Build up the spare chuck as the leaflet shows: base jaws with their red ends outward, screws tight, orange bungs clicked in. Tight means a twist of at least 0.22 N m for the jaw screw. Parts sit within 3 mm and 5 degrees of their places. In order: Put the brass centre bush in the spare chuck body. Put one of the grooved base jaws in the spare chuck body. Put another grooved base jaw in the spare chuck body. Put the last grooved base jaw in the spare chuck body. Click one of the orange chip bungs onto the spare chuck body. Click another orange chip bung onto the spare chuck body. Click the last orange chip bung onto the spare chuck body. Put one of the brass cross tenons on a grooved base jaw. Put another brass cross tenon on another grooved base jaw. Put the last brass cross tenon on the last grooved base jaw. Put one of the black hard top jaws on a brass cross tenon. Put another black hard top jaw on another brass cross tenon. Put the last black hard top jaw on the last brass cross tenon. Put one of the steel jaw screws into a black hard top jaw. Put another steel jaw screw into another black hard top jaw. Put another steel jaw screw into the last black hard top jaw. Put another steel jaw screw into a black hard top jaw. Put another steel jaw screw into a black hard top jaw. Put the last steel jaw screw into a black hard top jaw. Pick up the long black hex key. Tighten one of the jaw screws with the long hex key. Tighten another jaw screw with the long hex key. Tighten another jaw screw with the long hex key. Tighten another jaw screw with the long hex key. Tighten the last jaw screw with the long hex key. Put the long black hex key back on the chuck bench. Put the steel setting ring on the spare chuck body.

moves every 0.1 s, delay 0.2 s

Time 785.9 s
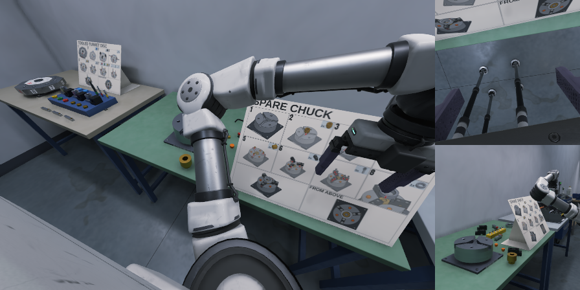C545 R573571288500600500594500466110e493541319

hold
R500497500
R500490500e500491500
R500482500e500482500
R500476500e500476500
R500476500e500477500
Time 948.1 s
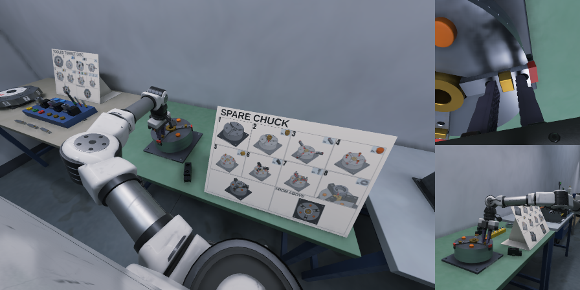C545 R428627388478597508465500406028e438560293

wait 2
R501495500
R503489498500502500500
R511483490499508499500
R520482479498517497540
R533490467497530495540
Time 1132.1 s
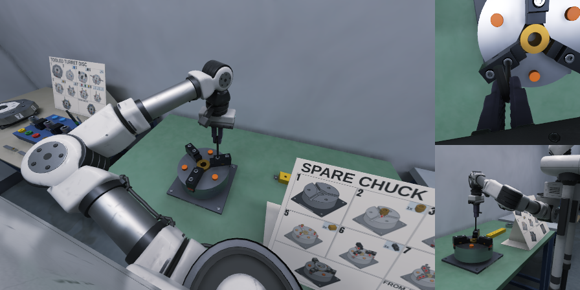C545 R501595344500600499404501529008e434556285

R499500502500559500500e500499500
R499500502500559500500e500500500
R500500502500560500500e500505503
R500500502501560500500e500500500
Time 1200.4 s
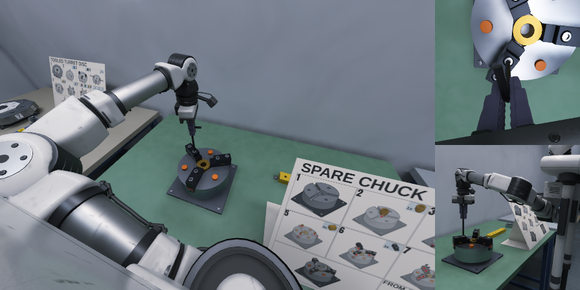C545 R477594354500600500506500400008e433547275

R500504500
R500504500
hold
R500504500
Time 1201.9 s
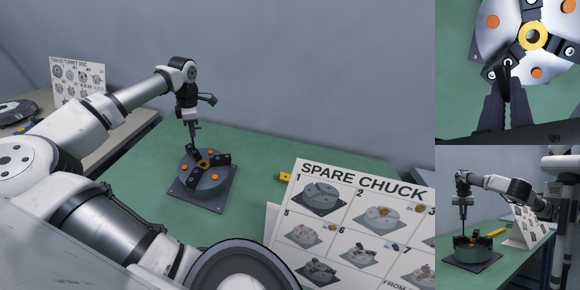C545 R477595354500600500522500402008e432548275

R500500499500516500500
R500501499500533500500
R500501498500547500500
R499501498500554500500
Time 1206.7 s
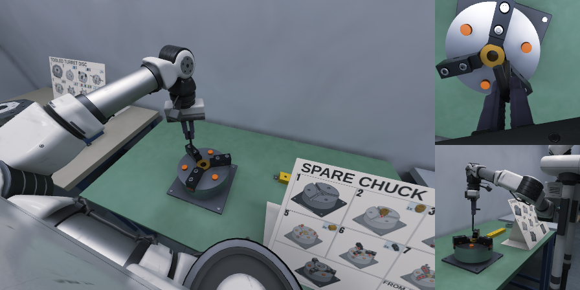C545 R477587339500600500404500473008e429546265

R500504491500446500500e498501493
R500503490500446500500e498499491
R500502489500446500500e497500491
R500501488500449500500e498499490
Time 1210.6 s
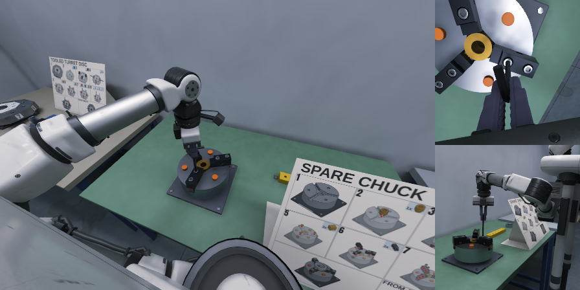C545 R482595327500600500521500402008e426548256

R500501499500534501500
R499501498500548500500
R498501498500555500500e496515504
R498501498500559500500e497510501
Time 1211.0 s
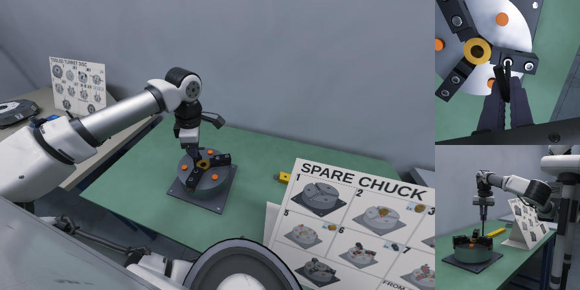C545 R482595327500600500499500400008e425550257

R498501498500560501500e499502499
R498501499500560501500e500500499
R497501499500560501500e500501499
R497500500500560501500e500499497
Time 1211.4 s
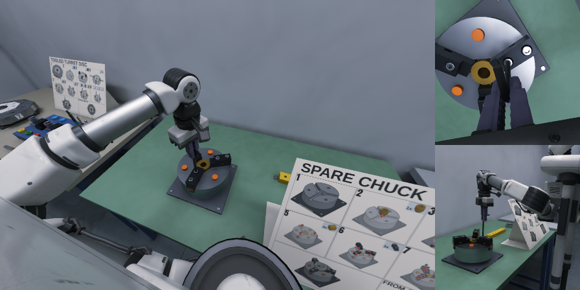C545 R481595326500600500426500432008e424555258

R497500500500560501500e500498497
R497500501500559501500e500497498
R497500501500560500500e500497497
R498500502500560500500e500501500
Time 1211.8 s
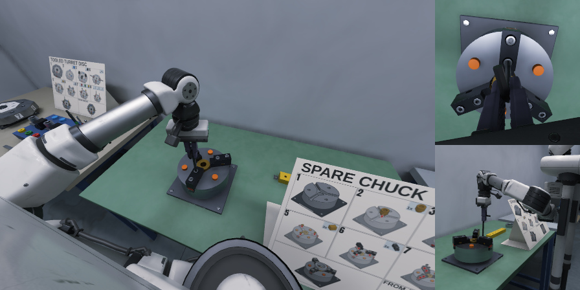C545 R481595326500600500401500511008e424555257

R498500502500560501500e501499501
R499500502500560501500e500502503
R499500502500560500500e500499500
R499500503500560500500e501499502
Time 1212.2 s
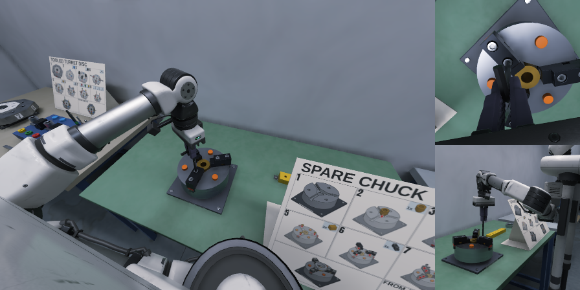C545 R480595326500600500443500582008e424555257

R500500503500559501500e500500502
R501500502500559501500e501497502
R501500502500560501500e500501503
R501500502500560500500e501500503
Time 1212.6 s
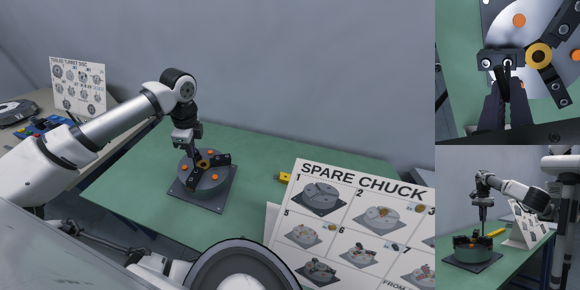C545 R480595327501600500524500597008e424555258

R502500501500560500500e500504504
R502500501500560501500e501498502
R502500500500559501500e500503504
R502500500500553500500
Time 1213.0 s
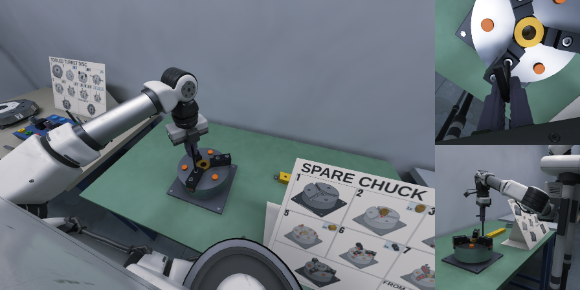C545 R480595328501600500589499546008e424556259

R501500500500543500500e499510506
R501500500500526500500
Re500497498
hold
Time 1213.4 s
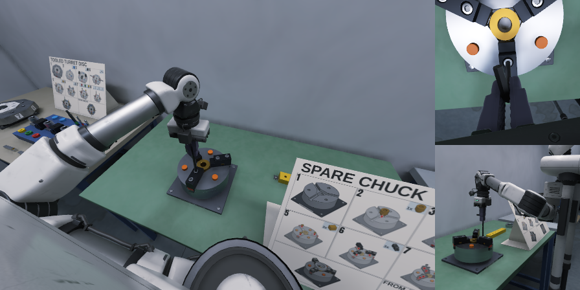C545 R481595328501600500596499473008e423559261

hold
R500499500500497500500
R500497500500493500500
R499494500500487500500
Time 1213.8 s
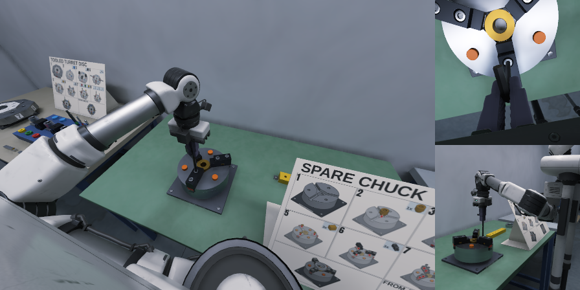C545 R481595328501600500594499465008e423558261

R499493500500479500500
R498494500500463500500
R498497500500448500500e507473487
R498499499500441500500e506477488
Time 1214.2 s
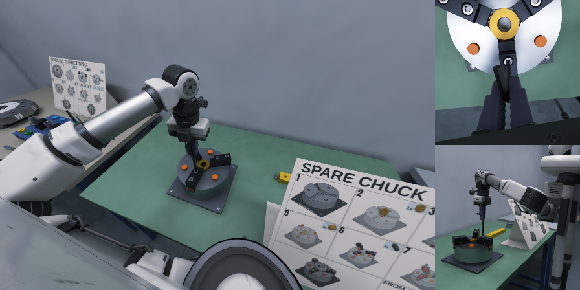C545 R481593328501600500598499482008e424555260

R498499499500440500500e503487492
R498500499500440500500e500498497
R498500499500439500500e499500497
R499500498500439500500e499501497
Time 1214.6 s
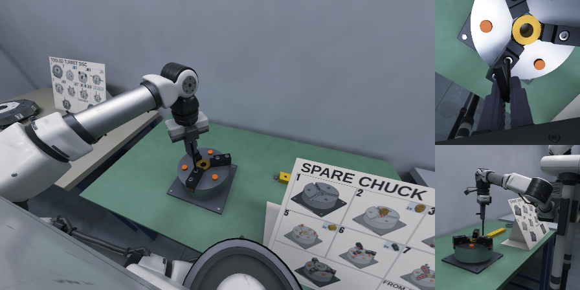C545 R480592328500600500582500557008e426547256

R500499497500439500500e499500497
R500500497500440500500e500499497
R500500498500440500500e499500498
R500500498500439500500e498504500
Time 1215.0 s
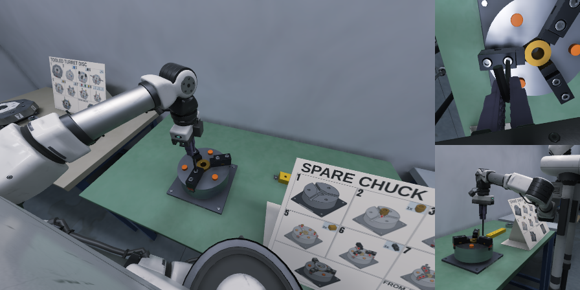C545 R480592327500600500509500600008e426547255

R501500498501439500500e501498498
R502500498501439500500e501498498
R502499498500439500500e500500500
R502499499500439500500e500500501
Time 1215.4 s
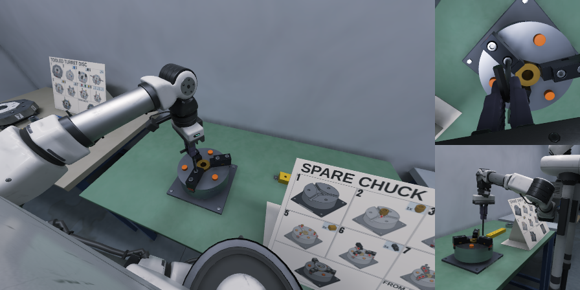C545 R480593326500600500430500572008e426547254

R502500500500439500500e500500502
R503500500500440500500e499503503
R503500501500440500500e500501503
R502500502500439500500e500500502
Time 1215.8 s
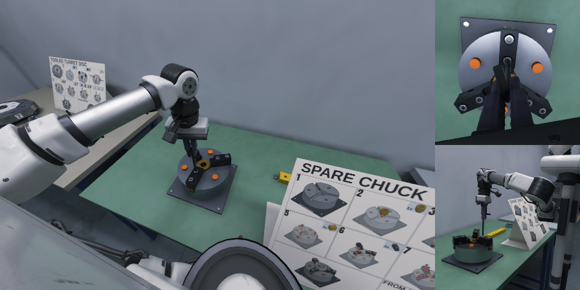C545 R481592326500600500400500493008e426547254

R502500502500439500500e501499503
R502500502500439500500e501498501
R501500502500440500500e501499502
R500501502500446500500e500501502
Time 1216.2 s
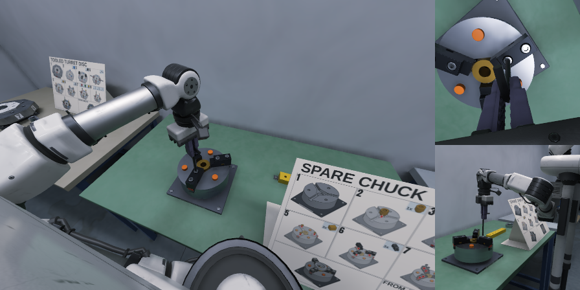C545 R482593326500600500441500420008e426547255

R500501502500456500500e498505503
R500502501500474500500
R500503500500490500500
R500504500
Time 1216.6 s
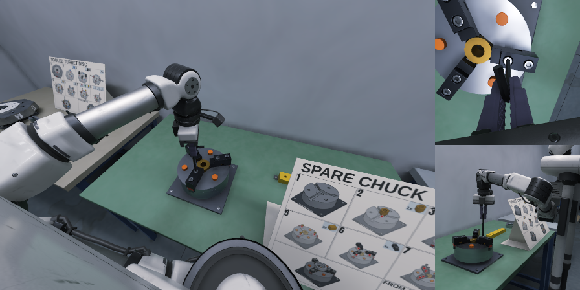C545 R482593327500600500512500401008e426547256

R500504500
R500503500500500500500
hold
hold
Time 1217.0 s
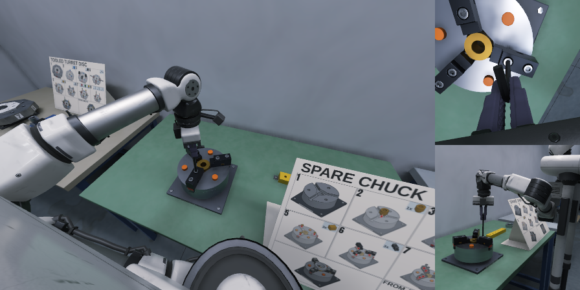C545 R482594327500600500521500402008e426548256

hold
R500500499500516501500e496511504
R500501498500534501500
R499501498500548500500
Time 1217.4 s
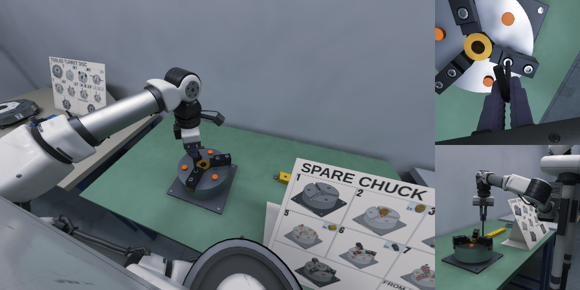C545 R482595327500600500520500402008e426548256

R499501498500555500500e497510502
R498501498500559500500e499501497
R498501498500560501500e499500497
R498501499500560501500e500500498
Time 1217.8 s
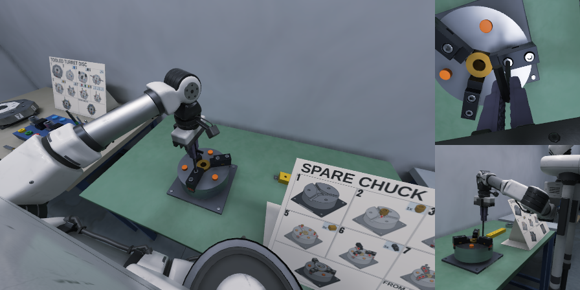C545 R482595326500600500452500412008e424555259

R497500500500560501500e499502499
R497500500500560500500e500500498
R497500500500560500500e499501498
R498500501500560501500e500499499
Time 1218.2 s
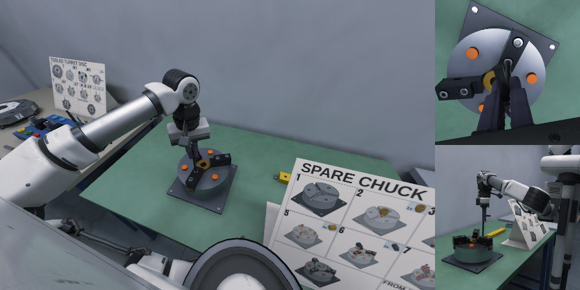C545 R481595326500600500402500479008e424555258

R498500501500559501500e501495498
R498500502500559501500e500498499
R498500502500560500500e500499499
R498500502500560500500e500500500
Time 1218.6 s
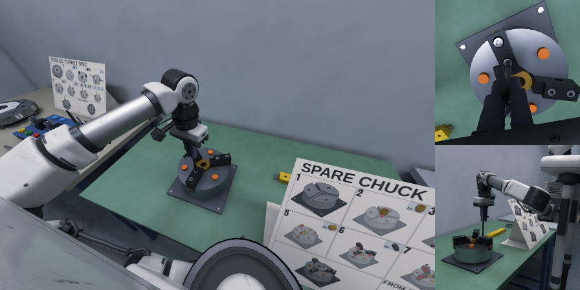C545 R480595326500600500420500560008e424555257

R499500502500560500500e500500501
R500500502500560501500e501498502
R500500503500560501500e500502504
R501500502500560501500e501500503
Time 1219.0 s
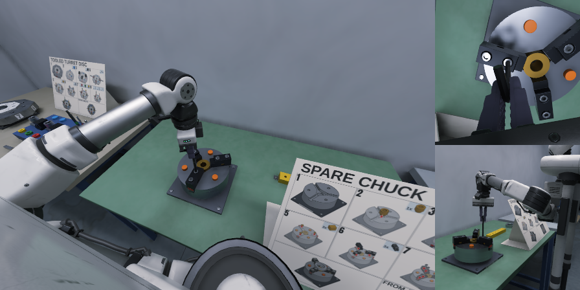C545 R480595327500600500492500600008e423555257

R501500502500560500500e500503504
R501500502500560500500e501498502
R502500502500560501500e501499503
R502500501500559501500e501498502
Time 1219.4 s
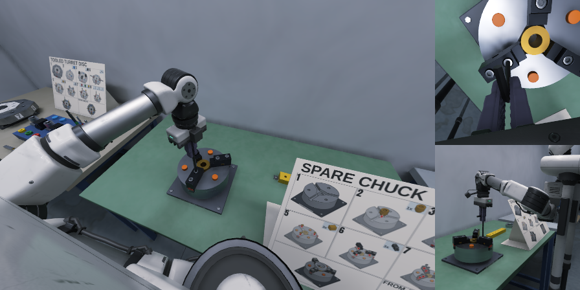C545 R480595328500600500570500571008e424556258

R502500500500558501500e499507505
R502500500500553500500e499508505
R501500500500544500500e500501501
R501500500500526500500
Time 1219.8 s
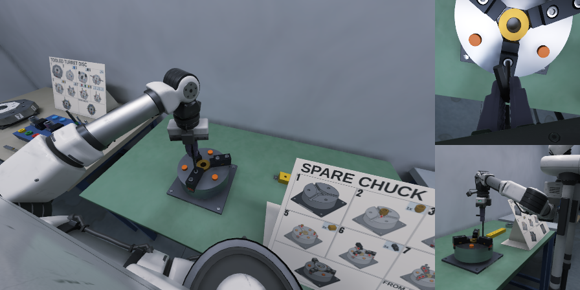C545 R481595328500600500600500496008e424556260

hold
R500500500
R500500500500500500500
hold
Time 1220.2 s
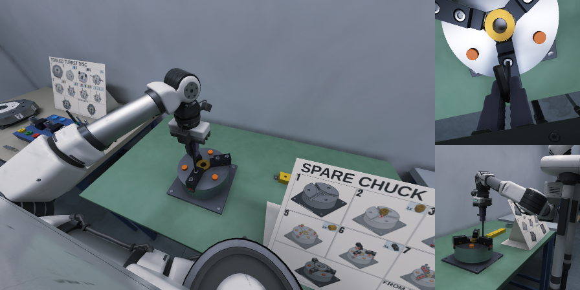C545 R481595328500600500594500465008e424557260

R500499500500497500500e501495498
R499497500500493500500
R499494500500487500500
R499493500500479500500
R499494500500463500500
R498497500500449500500e507474487
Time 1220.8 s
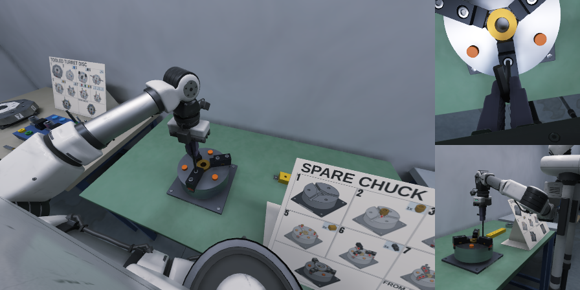C545 R481594328500600500597500474008e424555259

R497499499500441500500e504484491
R497500499500439500500e502493494
R498500499500440500500e500499497
R499500498500440500500e499503499
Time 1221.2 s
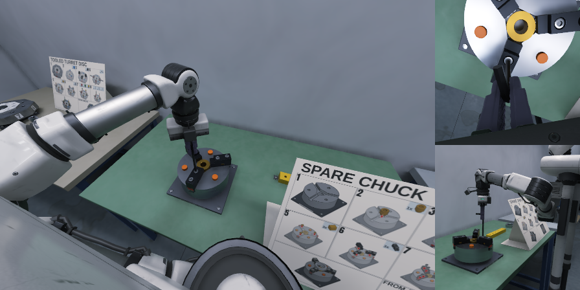C545 R480593328500600500592500538008e426547256

R499499498500439500500e499499497
R499500498500439500500e500498497
R500500498500439500500e499502499
R501500498501440500500e498504499
